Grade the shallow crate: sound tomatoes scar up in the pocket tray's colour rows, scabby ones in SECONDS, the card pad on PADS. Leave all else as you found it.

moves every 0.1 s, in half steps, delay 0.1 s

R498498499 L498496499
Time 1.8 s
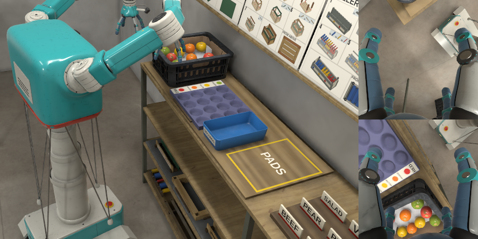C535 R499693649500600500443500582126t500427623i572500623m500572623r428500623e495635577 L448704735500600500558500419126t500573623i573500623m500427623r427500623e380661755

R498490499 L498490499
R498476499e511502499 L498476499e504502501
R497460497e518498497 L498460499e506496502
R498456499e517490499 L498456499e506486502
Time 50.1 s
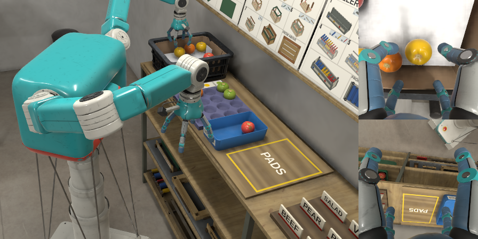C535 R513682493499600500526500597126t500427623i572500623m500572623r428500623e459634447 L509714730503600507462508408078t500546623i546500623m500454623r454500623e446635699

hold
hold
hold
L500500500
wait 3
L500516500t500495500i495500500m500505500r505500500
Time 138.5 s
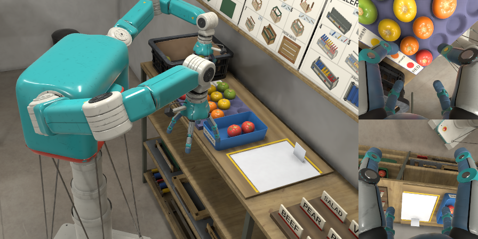C535 R518682493499600500524500597126t500427623i572500623m500572623r428500623e465634446 L530709655494600494541497409078t500546623i546500623m500454623r454500623e474651699

L461490585496462505500
L460490587495464506500
L458488585495464506500
L456492588495462506500
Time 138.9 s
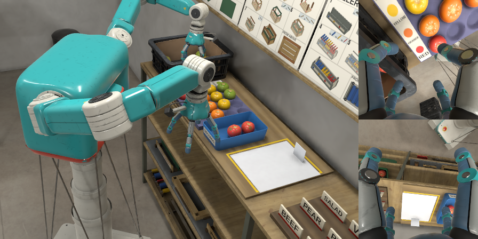C535 R518682493499600500524500597126t500427623i572500623m500572623r428500623e465634446 L522707673493599488565496424078t500546623i546500623m500454623r454500623e457642700

L456500591496462507500e443476496
L456514588496464507500
L457534584496466507500
L461554570498468506500
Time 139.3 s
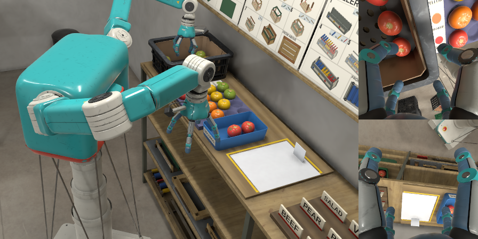C535 R518682493499600500524500597126t500427623i572500623m500572623r428500623e465634446 L511713695492598482585498448078t500546623i546500623m500454623r454500623e447638699

L472568542498470506500
L484568518498478506500
L492556503499484504500
L496534499499490502500
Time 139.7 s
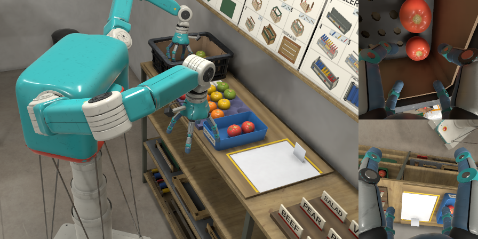C535 R518683493499600500524500597126t500427623i572500623m500572623r428500623e465634446 L508726698491597479592500462078t500546623i546500623m500454623r454500623e450639700

L497514497500496500500
hold
hold
L500496500
hold
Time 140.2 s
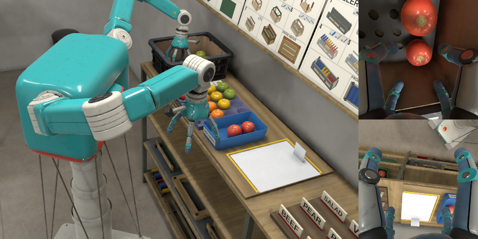C535 R518682493499600500524500597126t500427623i572500623m500572623r428500623e465634446 L508727698492598480593500462078t500546623i546500623m500454623r454500623e450639700

L500500500t500496500i496500500m500504500r504500500
L498516496t500495500i495500500m500505500r505500500
L497534492t500495500i495500500m500505500r505500500
L498542490t500495500i495500500m500505500r505500500
L498540490t500496500i495500500m500505500r505500500
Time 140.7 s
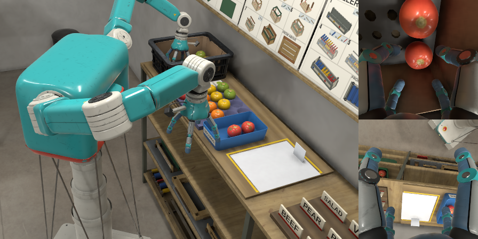C535 R518682493500600500524500597126t500427623i572500623m500572623r428500623e465634446 L508732697492598480593500463069t500541623i542500623m500458623r458500623e453641700

L498532493t500495500i495500500m500505500r505500500
L497522495t500496500i495500500m500505500r505500500
L497510497t500496500i495500500m500505500r505500500
L498502499t500496500i495500500m500505500r505500500
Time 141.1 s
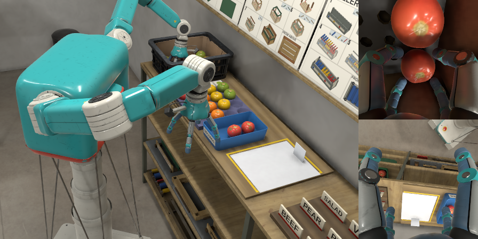C535 R518682493499600500524500597126t500427623i572500623m500572623r428500623e465634446 L507739696491598480593500462058t500536623i537500623m500464623r463500623e455643701

Lt500496500i495500500m500505500r505500500
Lt500496500i495500500m500505500r505500500
Lt500496500i496500500m500502500r505500500
Lt500499500i497500499m500503499r503500499
Lt500496499i492500498m500509498r508500498
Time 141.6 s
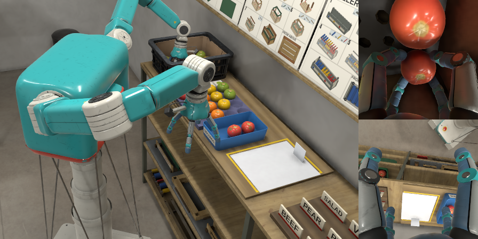C535 R518682493499600500524500597126t500427623i572500623m500572623r428500623e465634446 L507739695492598480593500462050t500531623i532500623m500467623r468500623e455643701

Lt500492498i487500496m500514496r513500496
L499494502t500491497i487500496m500514496r513500496
L500474503
L502450507
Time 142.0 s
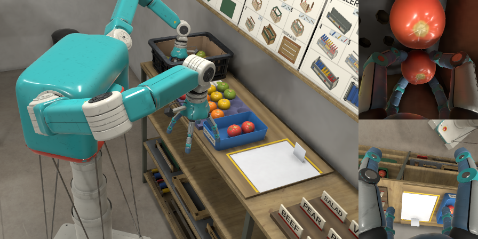C535 R518682493499600500524500597126t500427623i572500623m500572623r428500623e465634446 L508737696491598480593500462047t500530623i530500623m500469623r469500623e454642701

L502426510
L501408511e466482494
L504394501
L509392487
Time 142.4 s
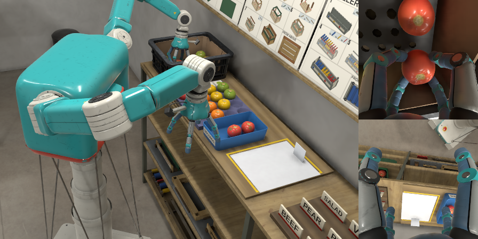C535 R518682493499600500524500597126t500427623i572500623m500572623r428500623e465634446 L509719697492598480593500462046t500530622i530500623m500470623r470500623e447638699

L514404462
L521420436501500498500
L523446415
L524472402502500501500
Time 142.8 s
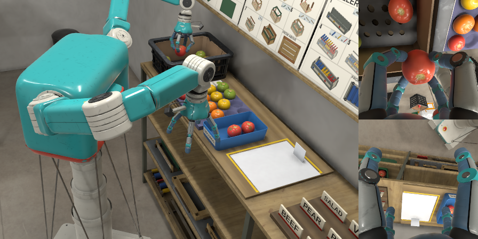C535 R518682493500600500524500597126t500427623i572500623m500572623r428500623e465634446 L513702684493598480593499462046t500530622i530500623m500470623r470500623e446636698

L525492395
L525506395500500500500
L523518396
L521530399
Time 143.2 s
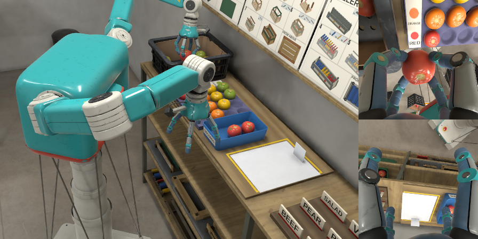C535 R518682493499600500524500597126t500427623i572500623m500572623r428500623e465634446 L518702664492598481593501462046t500530622i530500623m500470623r470500623e457641700

L518546405
L516560414501500498500
L513574430
L507582446
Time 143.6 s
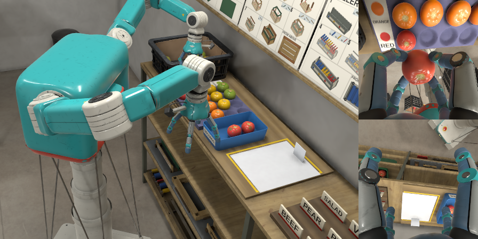C535 R518682493500600500524500597126t500427623i572500623m500572623r428500623e465634446 L522714644492598482593501462046t500530622i530500623m500470623r470500623e473652700

L501582462e543540492
L499576473
L499564483
L497554492
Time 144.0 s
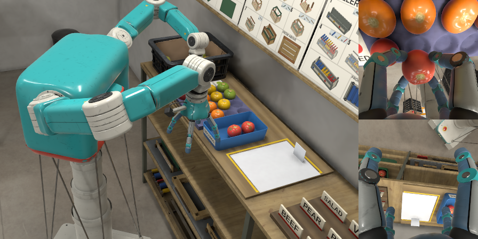C535 R518682493500600500524500597126t500427623i572500623m500572623r428500623e465634446 L523732636492598482593501462046t500530622i530500623m500470623r470500623e482661698

L498538496
L498526496
L498512499
hold
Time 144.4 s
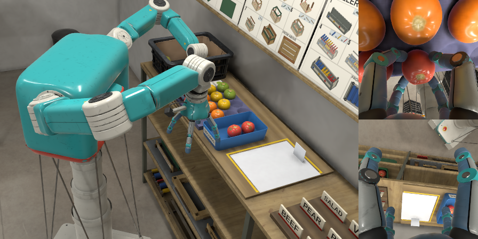C535 R518682493499600500524500597126t500427623i572500623m500572623r428500623e465634446 L523741635492598482593501462046t500530622i530500623m500470623r470500623e483665697

hold
L497496500
Lt500495498i491500497m500510497r509500497
Lt500498499i497500499m500503499r503500499
L500496500t500501500i501500500m500499500r499500500
L500494500t500502500i502500500m500498500r498500500
